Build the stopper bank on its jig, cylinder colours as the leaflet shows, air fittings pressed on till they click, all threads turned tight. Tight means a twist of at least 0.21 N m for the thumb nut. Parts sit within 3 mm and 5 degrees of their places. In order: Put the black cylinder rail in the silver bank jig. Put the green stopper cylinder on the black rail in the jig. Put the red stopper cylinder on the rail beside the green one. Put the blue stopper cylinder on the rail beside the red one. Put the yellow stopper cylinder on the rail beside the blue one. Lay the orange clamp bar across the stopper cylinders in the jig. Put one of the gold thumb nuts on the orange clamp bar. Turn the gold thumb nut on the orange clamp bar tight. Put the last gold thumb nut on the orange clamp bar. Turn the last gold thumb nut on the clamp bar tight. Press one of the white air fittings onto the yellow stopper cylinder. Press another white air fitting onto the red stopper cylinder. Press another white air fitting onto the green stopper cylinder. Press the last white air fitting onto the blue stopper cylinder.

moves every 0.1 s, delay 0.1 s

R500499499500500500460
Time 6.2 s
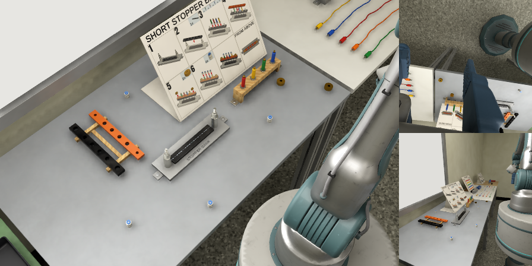C556 R633727430500600500423500436090e584608371

R492500499500500500460
R481503499500500500460
R470505499500500500464
R464507499
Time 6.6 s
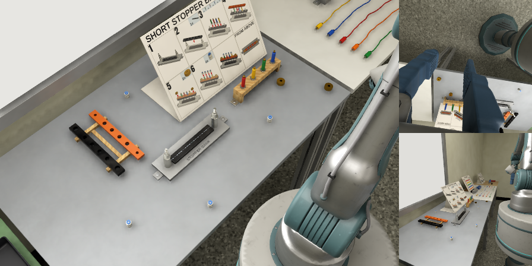C556 R628729430500600500423500436050e583608370

R457509499
R450510500501499500500
R446511500
R445511499
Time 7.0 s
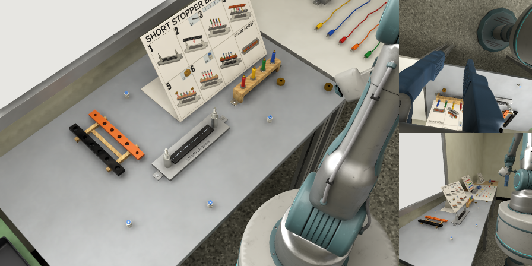C556 R609733430501600500424501436040e576606369

R445512499500499501500
R445512500
R444512500
R444511499501499502500
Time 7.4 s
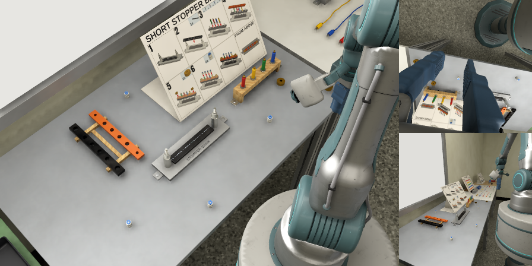C556 R586739431501600500424501435040e569605369

R444511499
R445512499
R444512500500499501500
R444512500
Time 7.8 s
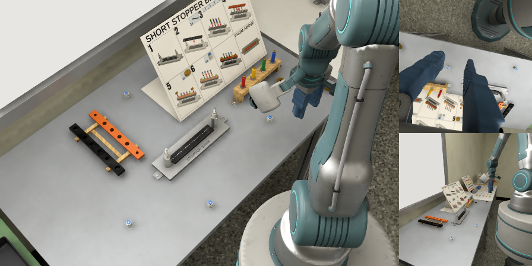C556 R562744431501600500425501434040e562605372

R444512500500499502500
R445512499
R444512499500499502500
R444512500
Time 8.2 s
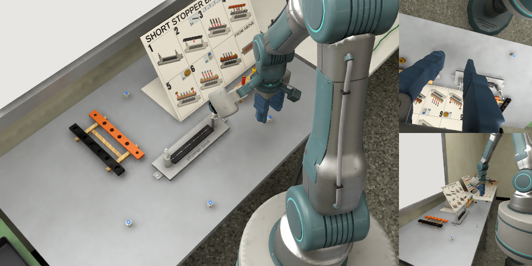C556 R539750432501600500425501433040e552608378

R444512500501499502500
R444512500
R444511500500499501500
R444512500500499501500
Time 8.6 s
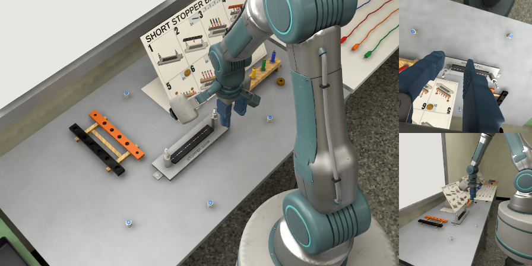C556 R515755432501600500426501433040e540612384

R445512500
R445512500
R445512500500499502500
R445513500
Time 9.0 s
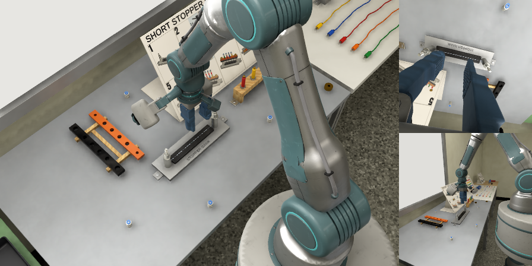C556 R492761433501600500427501432040e526618388

R445512500500499501500
R445512501
R444512501
R445512501
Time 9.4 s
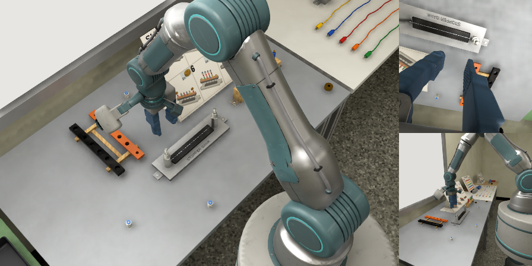C556 R469766433501600500428501431040e512627391

R446512500500499501500
R446513501
R445513501
R446514501501499502500
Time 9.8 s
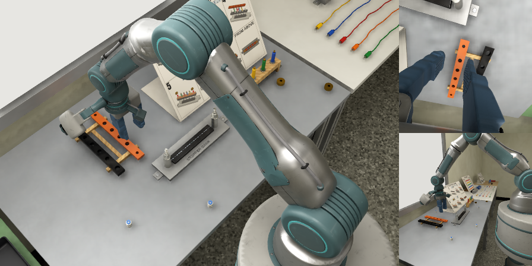C556 R445772434501600500428501431040e498639392

R448515501
R452516501
R462515501
R477512501
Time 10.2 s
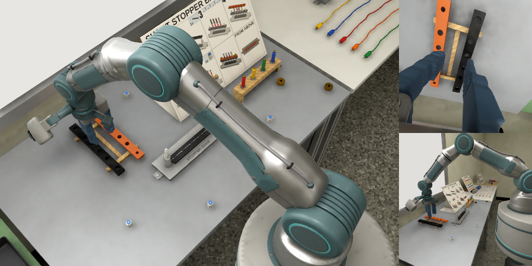C556 R423779434501600500429501430040e486654392

R490507500
R498502500
R500499501
hold
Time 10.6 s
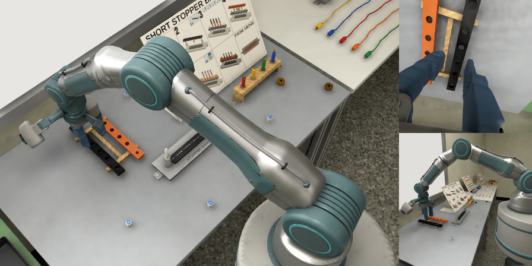C556 R419782434500600501429501430040e482660392

hold
hold
hold
R503497500
hold
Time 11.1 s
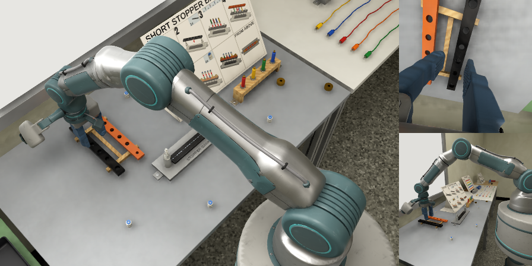C556 R418782434500600501429500430040e482660392

hold
hold
R503506498
R505515496
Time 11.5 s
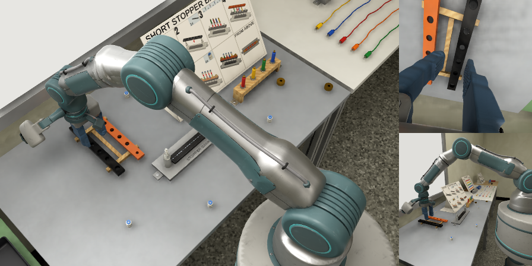C556 R419782435500600501429500430040e483660392

R505523496500499500500
R503525498
R502522499
R502517500
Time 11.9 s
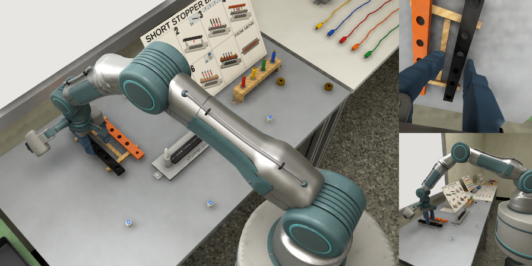C556 R420792433500600500429500429040e481665393

R502509501
R503504502
R502500501
hold
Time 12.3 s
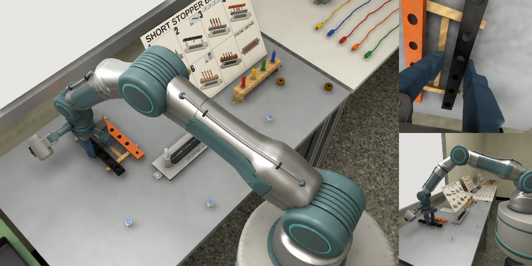C556 R420796434500600501429500429040e480668394

R501498500500500500460
hold
hold
hold
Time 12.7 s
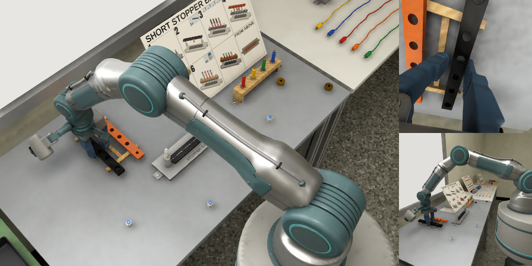C556 R420796434500600501429501429025e480669394

hold
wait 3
R501494499
R502488500
R503479503500497500500
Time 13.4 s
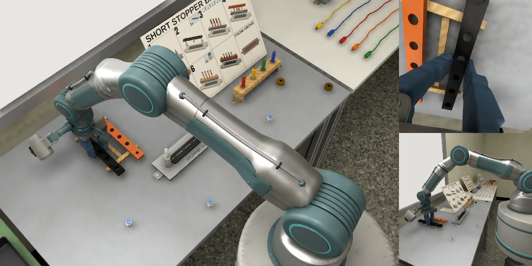C556 R420795434500600500429500429025e480668394

R507474508499493500500
R518473517499488500500
R530475524500483500500
R540479525500478500500
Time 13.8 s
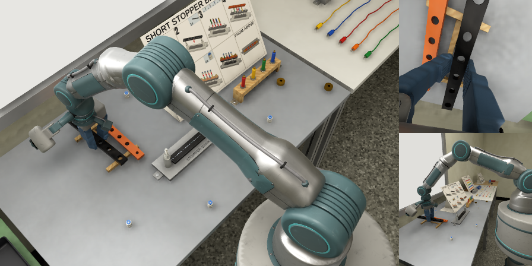C556 R424786437500600500437500422025e484661395

R546482520500476499500
R549484515500474499500
R551485510500473499500
R552486506500472499500
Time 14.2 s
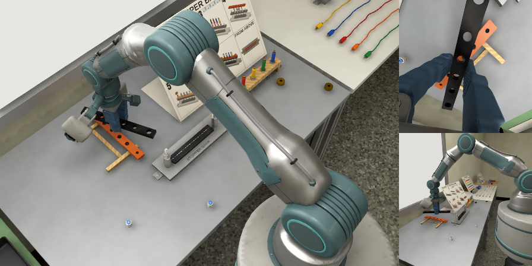C556 R442779446499600500468500405025e495650400

R553487503500471499500
R553487500500471499500
R553488498500471499500
R552488495500472499500
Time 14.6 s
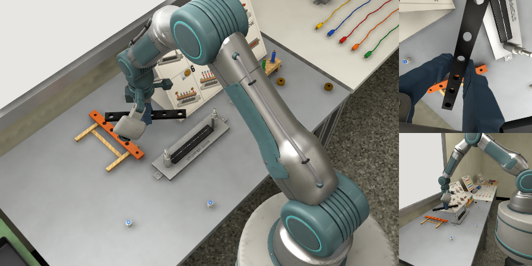C556 R464774448499600501510501401025e507638401

R552489493500473499500
R552490491500474499500
R551491489500476499500
R548494489500480499500
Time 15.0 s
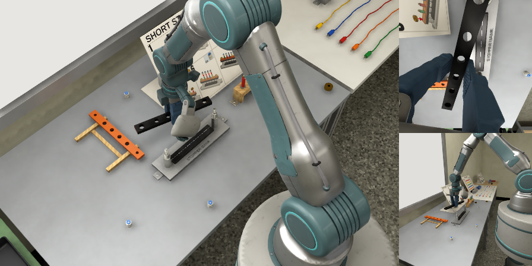C556 R486770445498600501549501413025e520629399

R543497489500483499500
R531502491500488498500
R517505494500494499500
R507504497500498499500
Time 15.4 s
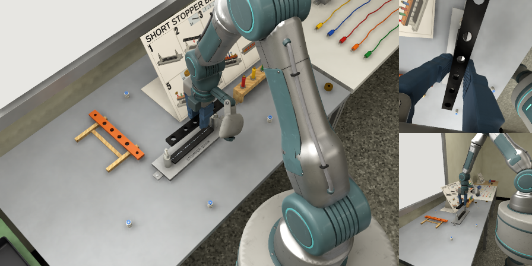C556 R504769441498600501570502428025e529624398

hold
hold
R500498498500500500500
R499499499
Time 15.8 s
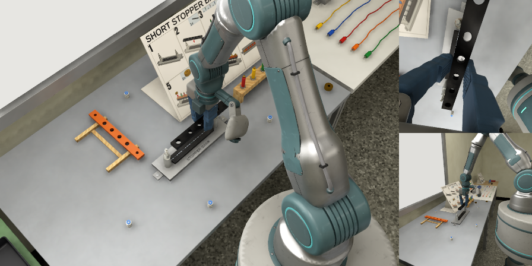C556 R506770440499600500571501429025e529624398

R496501498
R493502498
R489503497
R487505497
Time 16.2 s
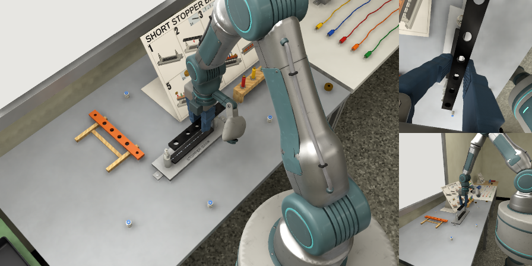C556 R503771440500600500571501430025e528625399

R487507496500499501500
R488508496
R491509497
R494511498
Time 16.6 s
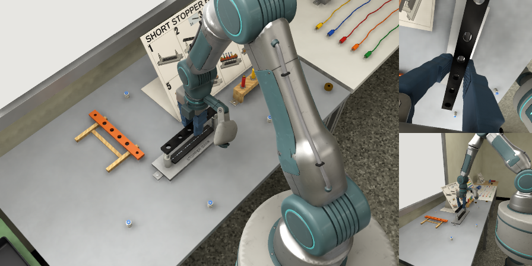C556 R498775439499600500572501430025e524627400

R497511499
R500509499
R501506498
R501503499
